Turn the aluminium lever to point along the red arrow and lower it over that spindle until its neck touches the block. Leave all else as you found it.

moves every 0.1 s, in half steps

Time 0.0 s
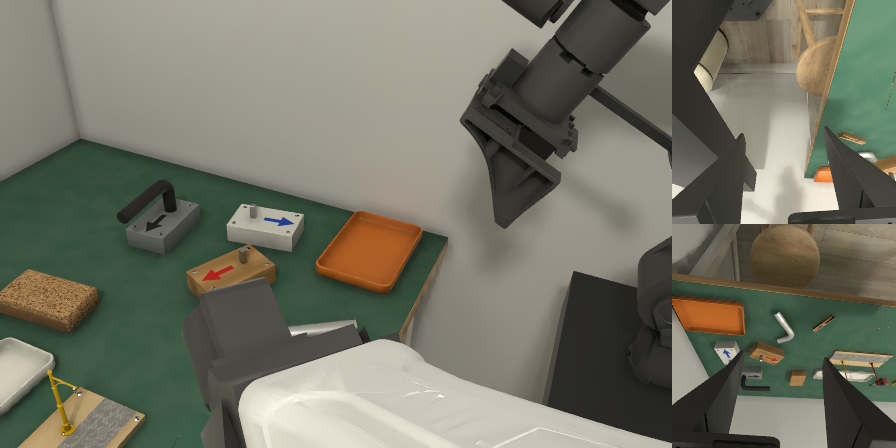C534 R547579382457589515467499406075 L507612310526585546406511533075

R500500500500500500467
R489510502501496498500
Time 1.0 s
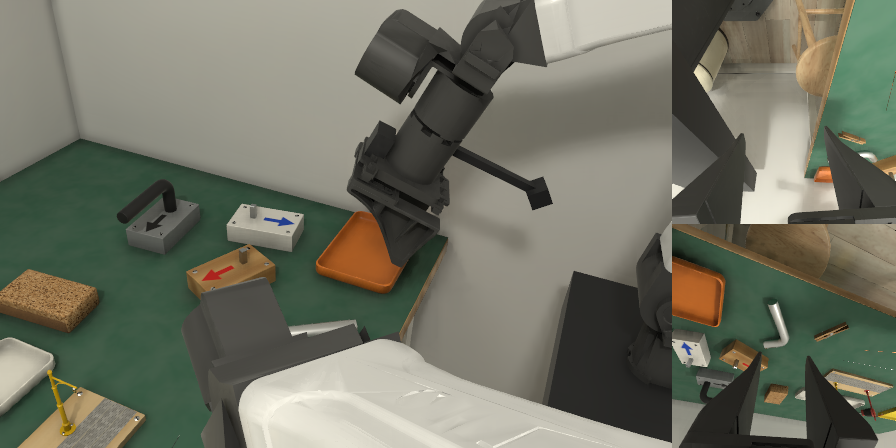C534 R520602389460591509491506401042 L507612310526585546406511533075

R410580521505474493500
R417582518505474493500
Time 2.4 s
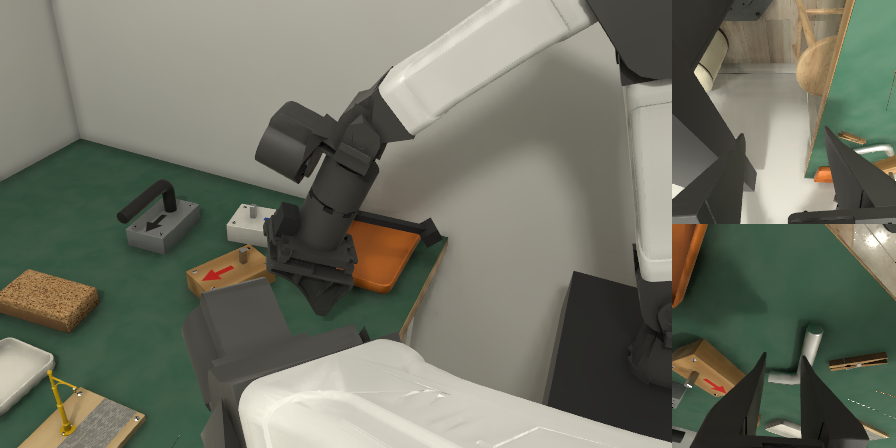C534 R500624393465593504517510402033 L507612310526585546406511533075

R462498464503496499500
R456508455504496498500
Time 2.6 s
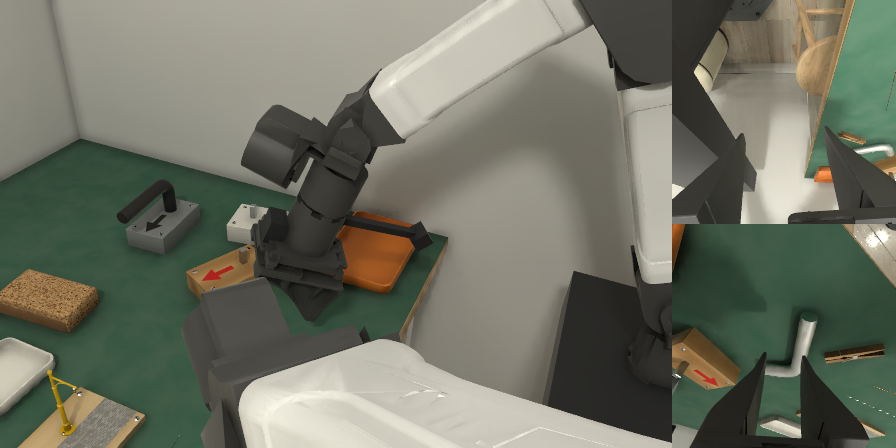C534 R496624390464593504519512402033 L507612310526585546406511533075

R458520459504496498500
R468530468
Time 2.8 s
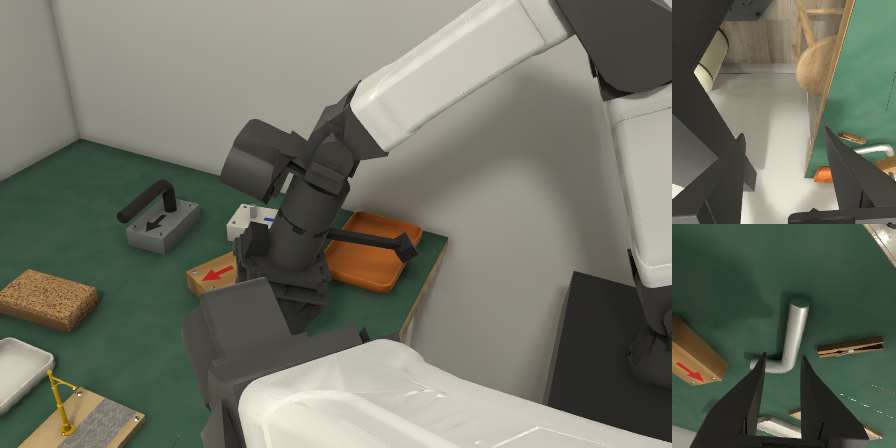C534 R492626386465594505520513403033 L507612310526585546406511533075

R482526480503498499500
R488518489
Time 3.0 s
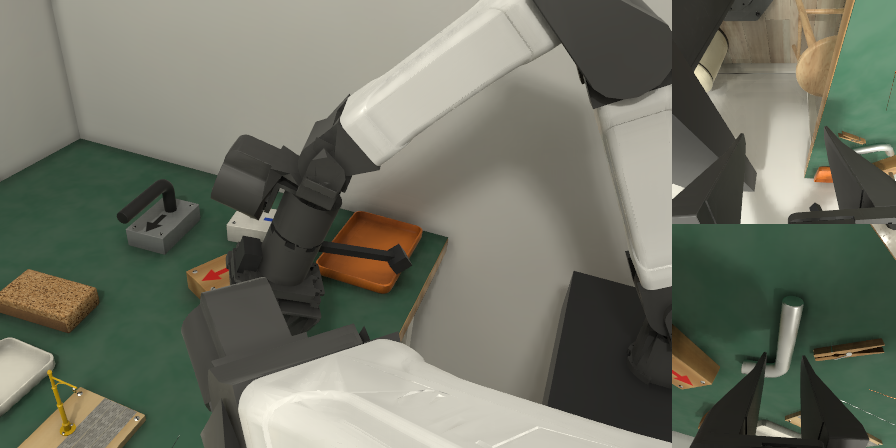C534 R491629384465594505521513403033 L507612310526585546406511533075

hold
hold
hold
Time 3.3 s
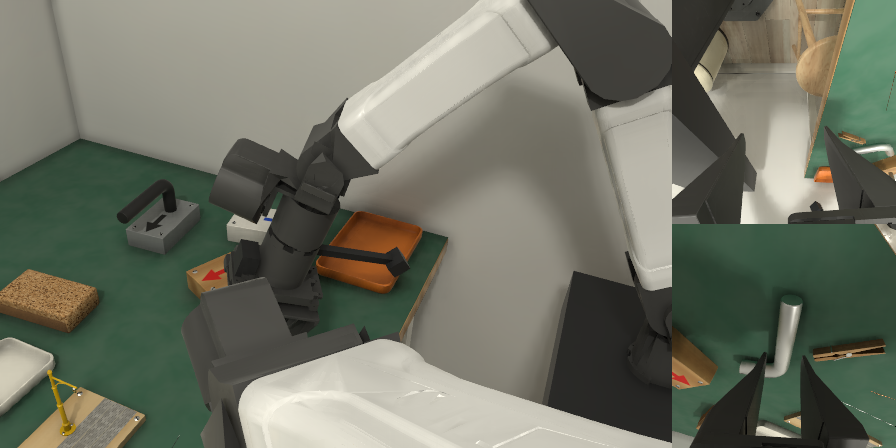C534 R490629384465594505521513403033 L507612310526585546406511533075

R497516501503502499500
R499532502
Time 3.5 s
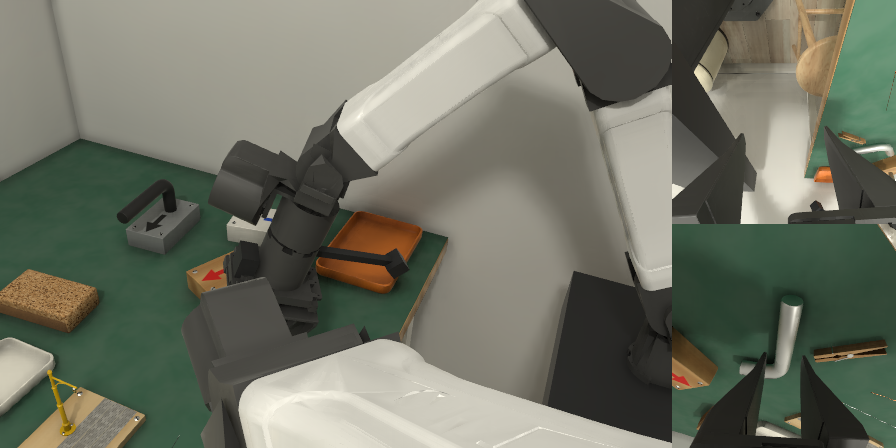C534 R490630384465594506521514403033 L507612310526585546406511533075

R501538503503502499500
R503534499501502498496
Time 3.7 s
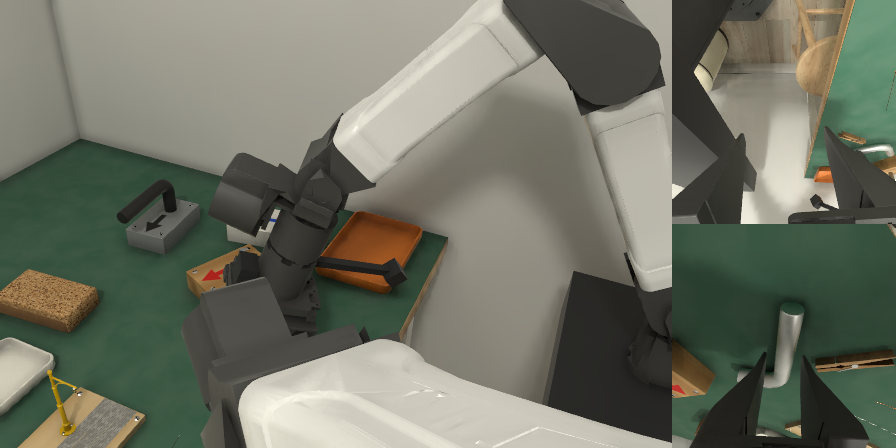C534 R490633385465593507520515403033 L507612310526585546406511533075

R503526499
R503522499
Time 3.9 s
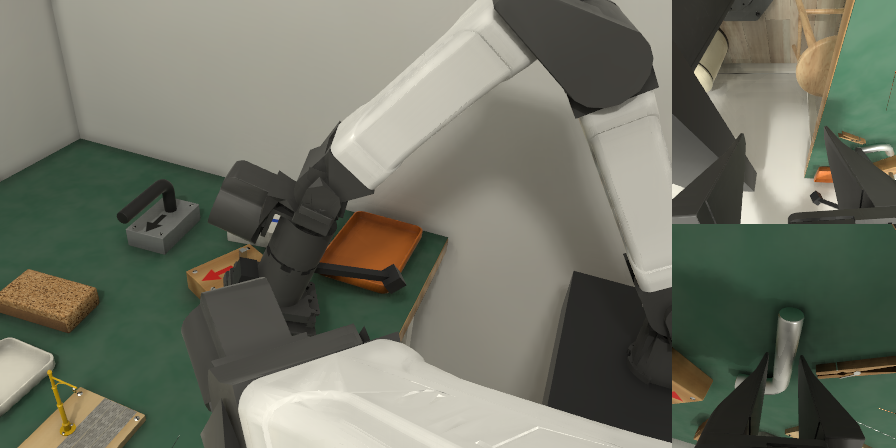C534 R490635385465593507520514403029 L507612310526585546406511533075

R503516499
hold
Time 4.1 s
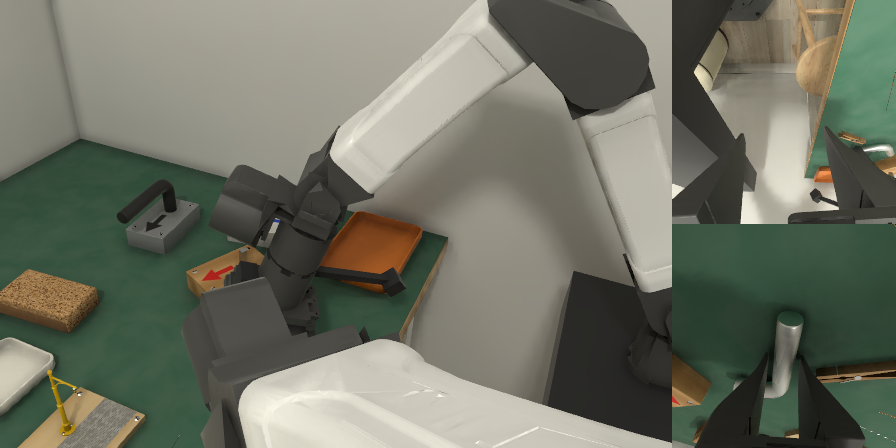C534 R490636385465593507520514403029 L507612310526585546406511533075

hold
R504506498501500498471
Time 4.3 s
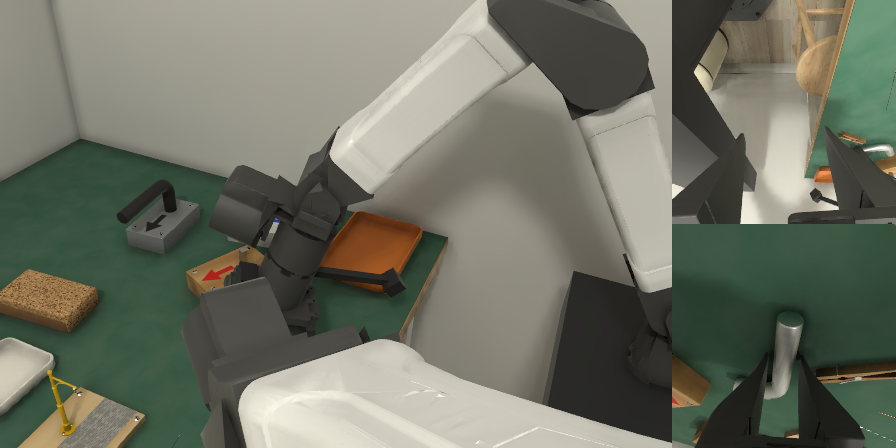C534 R490636385465593507520514403029 L507612310526585546406511533075

hold
hold
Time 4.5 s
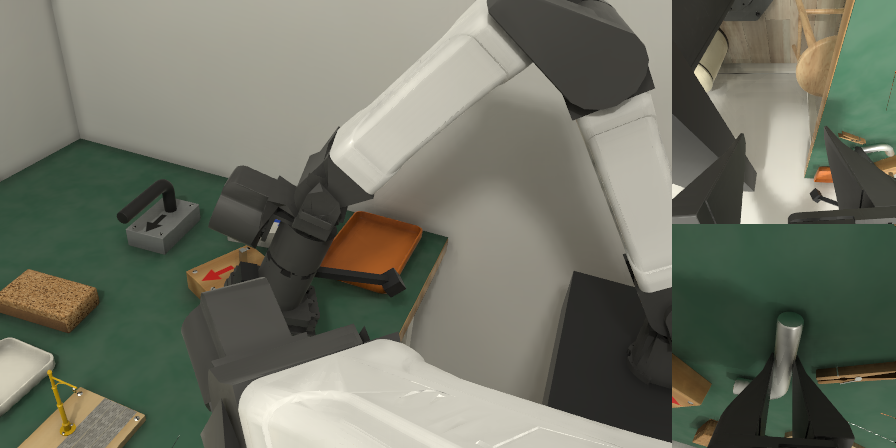C534 R490636385465593507520515403018 L507612310526585546406511533075

hold
hold
R503506499
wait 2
R503488499
R503470499
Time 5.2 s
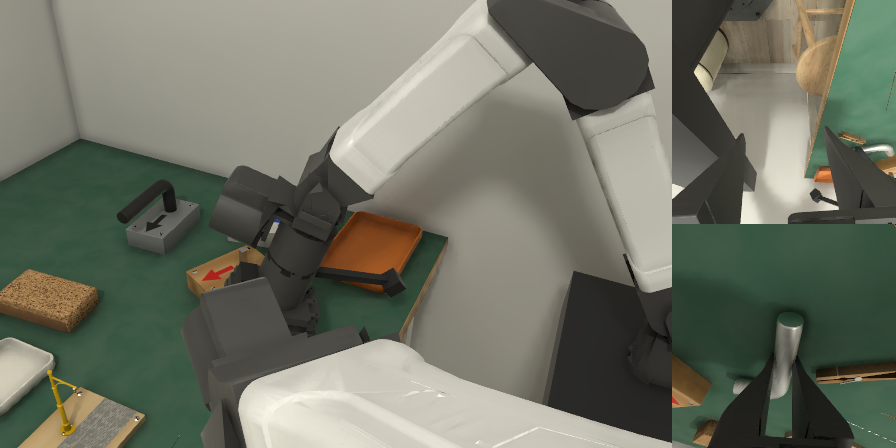C534 R490636385465594507520515403018 L507612310526585546406511533075

R502442497
R494422501
